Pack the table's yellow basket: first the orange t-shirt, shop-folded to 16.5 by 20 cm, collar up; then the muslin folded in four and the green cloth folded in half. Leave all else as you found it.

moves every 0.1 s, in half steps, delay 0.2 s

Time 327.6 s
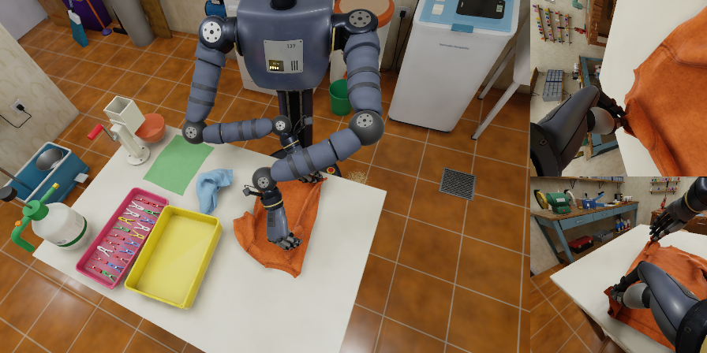C557 R518737396560578485489490401000t516544625i523549625m508553628r487547621l472549609e411705431 L493729334555582485534494594000t515461625i521447626m503450627r487453622l472451609e551664387

R509502498 L514498496501500498500
R498506501 L494518500496500486500
R491508503 L480530504496500480500
R487506502 L475536505494500479500
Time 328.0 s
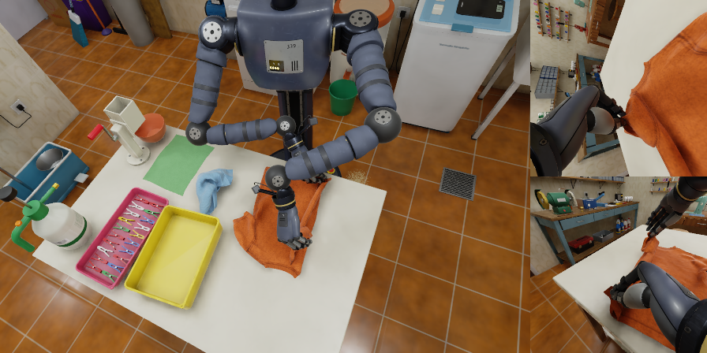C557 R521737395560579485489489401000t516544625i523549625m508553628r487547621l472549609e413705430 L498727333552584486534494594000t515461625i521447626m503450627r487453622l472451609e554664387

R489506503 L477538508495500482500
R491508503 L483536507496500484500
R491508502 L486534504497500489500e458516508
R491506502 L487530502497500491500
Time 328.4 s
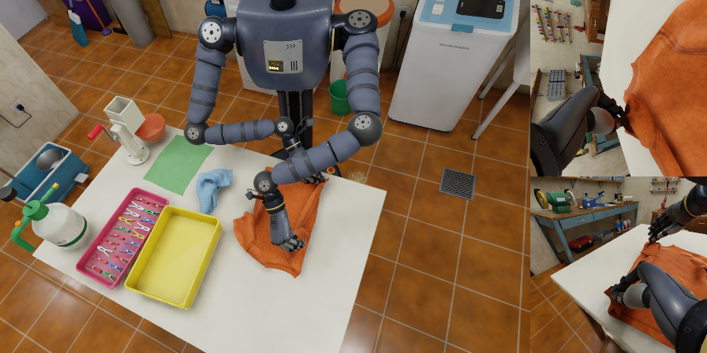C557 R518738396560578485489489401000t516544625i523549625m508553628r487547621l472549609e411705432 L493734334564575483533493594000t515461625i521447626m503450627r487453622l472451609e542669389

R493504502 L489522503
R495502503 L493516504499500498500
hold
hold
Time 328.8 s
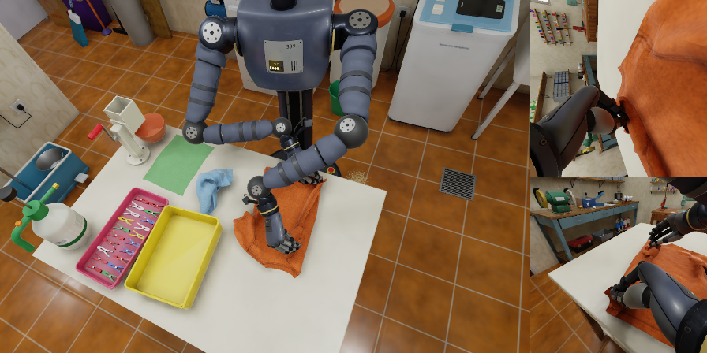C557 R516740396560578485489489401000t516544625i523549625m508553628r487547621l472549609e409705433 L491740334568571482533492594000t515461625i521447626m503450627r487453622l472451609e537672390

hold
hold
R494500500 L491496502
R489500503 L484494504
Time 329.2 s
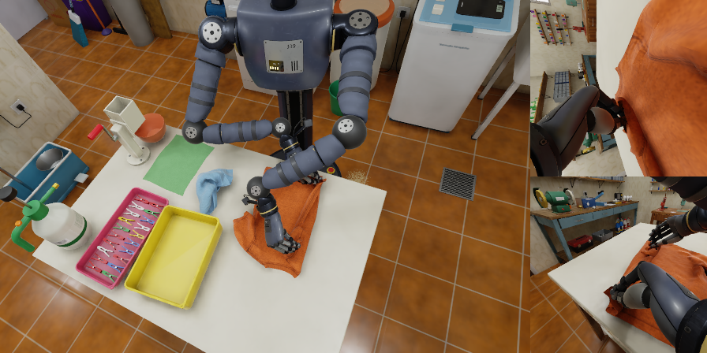C557 R516740396560578485489489401000t516544625i523549625m508553628r487547621l472549609e409706433 L491741335568571482533493594000t515461625i521447626m503450627r487453622l472451609e537672391

R486500504 L479494506
R486500504 L479496506
R489500503 L486498504
hold
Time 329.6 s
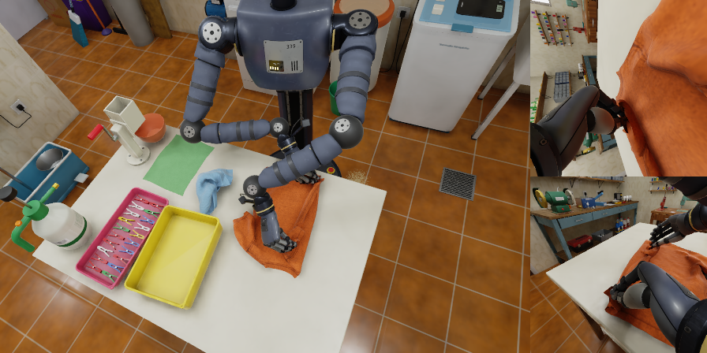C557 R514740397560578485489489401000t516544625i523549625m508553628r487547621l472549609e407705434 L487740336568571482533493594000t515461625i521447626m503450627r487453622l472451609e533672391

hold
hold
Rt503531484i496484492m497487492r500501501l500502500 Lt505465483i499520491m502511494r500499500l500498500
Rt501513493i498495497m497497496r500508501l499507501 Lt502483492i500505498m501500497r500492500l499493501
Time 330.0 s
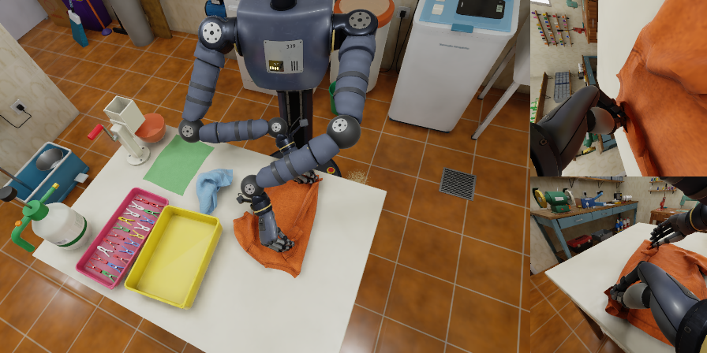C557 R513740397560578485489489401000t516544625i523549625m508553628r487547621l472549609e406705434 L487740336568571482533493594000t515461625i521447626m503450627r487453622l472451609e533672391

Rt500491499i499511500m497508497r500513501l499516501 Lt501503498i501493499m500491498r499485500l499484500
Rt501484500i499515500m499512498r500516500 Lt500511499i501488499m498486498r500484500l500486500
Rt501480501i500513501m499512499 Lt500514500i500487499m499486499l501490500
Rt500487501i499509500r500507499l501506499 Li500491500m499492500r501494500l501493499
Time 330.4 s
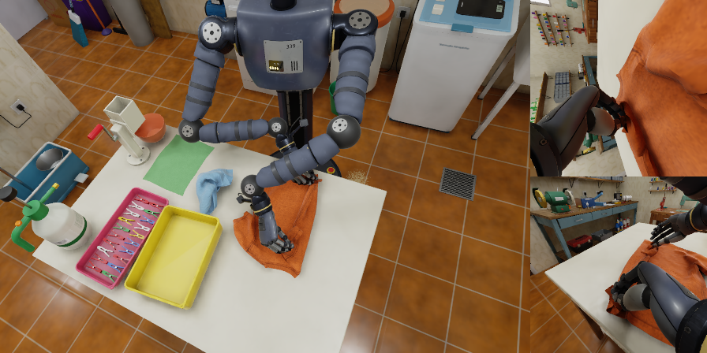C557 R513740397560578485489490401004t515539623i522556625m504559625r487559622l471562610e406705434 L487740336568571482533493594006t515463623i521441626m504442625r487440622l471438610e533672391

Rt500496500i499504500m500502500 Lt500504501i500498500
hold
Rt500501500 Lt500499500m500501500l500499500
hold
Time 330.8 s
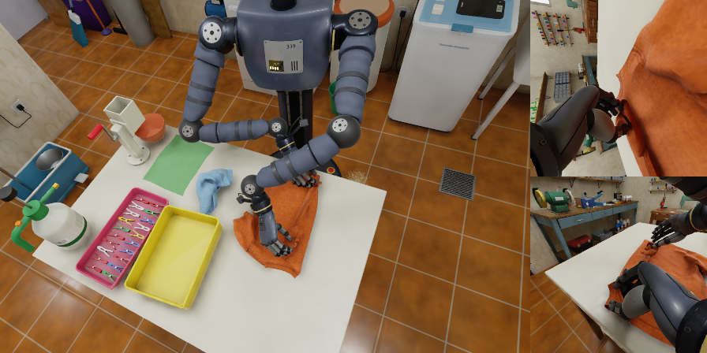C557 R513740397560578485489490401023t515527624i521565625m504566625r487566621l472568609e406705434 L487740336568571482533493594024t515473625i521434625m503433625r488434622l472432609e533672391

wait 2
R500494500 L500494500
R498486501e498490493 L498482499
R491474502499500502500e493482488 L494468500501500502500
R484464504502500509500 L489456503502500507500
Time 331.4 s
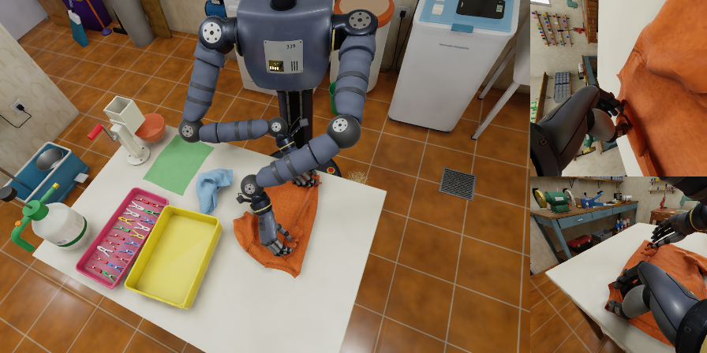C557 R513738397560578485489489401023t515527624i521565625m504566625r487566621l472568609e406704434 L486738336568571482533493594023t515472624i521434625m504434625r488434622l472431609e533671391

R479462506504498516500 L481452507504500516500
R475468507504494522500 L475454507505498525500
R469476507505494526500 L469460512507498531500e526476491
R460484509504494528500 L463466520509498534500
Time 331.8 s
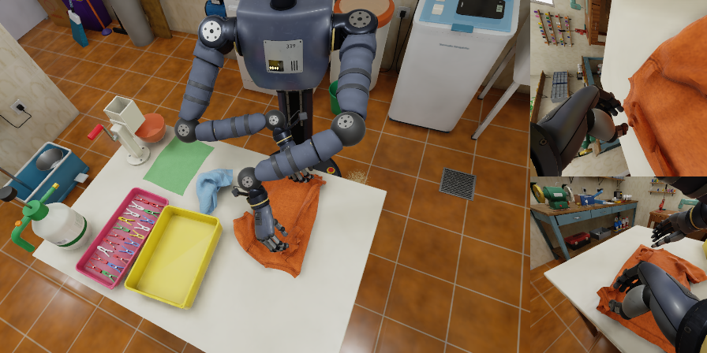C557 R508731398552584487492490401023t515527624i521565625m504566625r487566621l472568609e404699429 L482729337560579484533494594023t515472624i521434625m504434625r488434622l472431609e536666389

R453490509504494528500e483460480 L454470528509498532500
R449494510504492528500e480458483 L450476535507498531500
R445496510506492529500e476462489 L445482538507498531500
R442496512506494529500e475466494 L443488537507500531500
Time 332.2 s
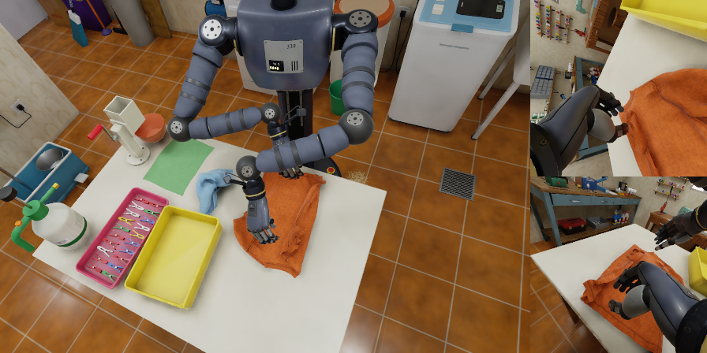C557 R498729400534594492498492400023t515527624i521565625m504566625r487566621l472568609e401691425 L472722343539591490533496594023t515472624i521434625m504434625r488434622l472431609e540664388

R440498513504494528500e473468498 L441494536507500531500
R436504518505494526500e472470504 L441502536507498531500
R438510519505494525500 L442508533508498530500
R445510517504496522500 L448512526507498525500
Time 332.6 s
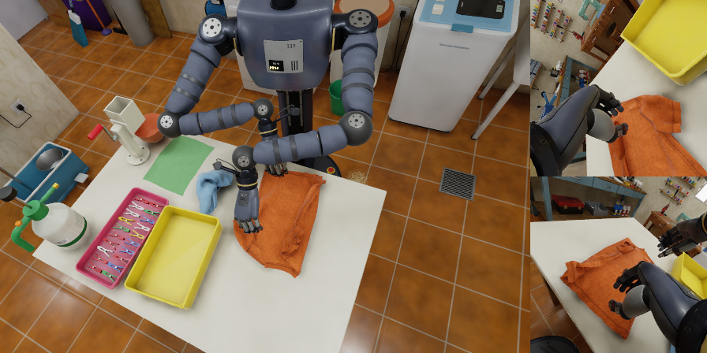C557 R484729404514599497504496400023t515527624i521565625m504566625r487566621l472568609e395684425 L459722351517598495533499594023t515472624i521434625m504434625r488434622l472431609e539667389

R456510516503496518500 L460512521504500520500
R467508511502498513500 L472512517502500513500
R482506505 L483508509502500509500
hold
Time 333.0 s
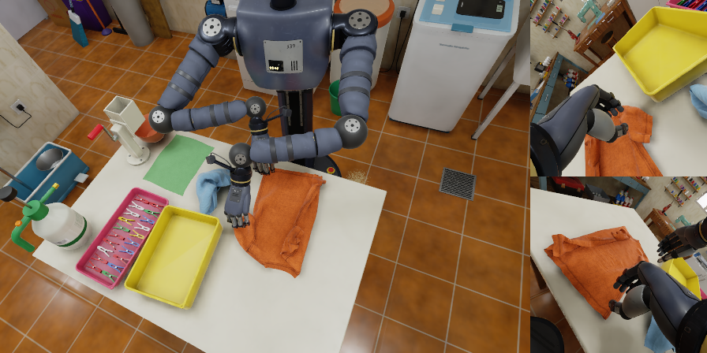C557 R473731407501600499507499400023t515527624i521565625m504566625r487566621l472568609e390681428 L449724356502600499532500595023t515472624i521434625m504434625r488434622l472431609e537672391

hold
R502500501
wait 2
R498502501500502500500t500502500i500498500m500498500r500498500l500498500 L498504501t500498500i500502500m500502500r500502500l500502500
R495506503500506500500t500506499m500499500 L496510501t500495499i500503499m501501500
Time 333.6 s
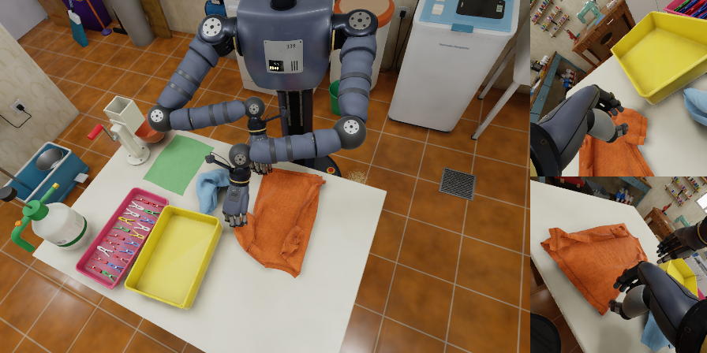C557 R472732407500600500507500400023t515527624i521565625m504566625r487566621l472568609e389681428 L448725356500600500532500595023t515472624i521434625m504434625r488434622l472431609e537673391

R494510505500510500500t500502500m500498500 L493516502500502500500t500498500i500502500m500502500
R494512506500512500500t500506499i500497499 L493522504t500494499i500503499m500501500
R492516506499512502500t500499500i500500501 L490528505500502500500t500502500i500499500m500499500
R491518503499512502500t500504499i500498500 L490532505500502500500t500496499i500502500m500501500
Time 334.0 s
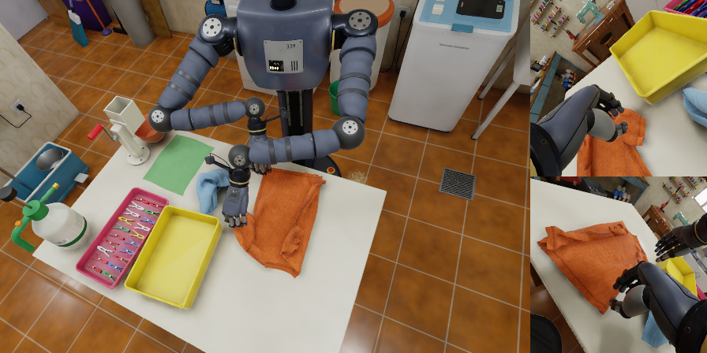C557 R471733408500600500502500400018t515531624i521563625m504564625r487564621l472566609e390683429 L447727357500600500533500594018t515469624i521437625m504436625r488436622l472433609e535674392

R493520504502510501500t500497501i500501501e503508503 L493532504500502500500t500503501i500499501m500500501
R494520505502508501500i500501500e501506502 L495534503500502500500
R495522503500504500500e500508506 L496534501
R498522501 L496532501
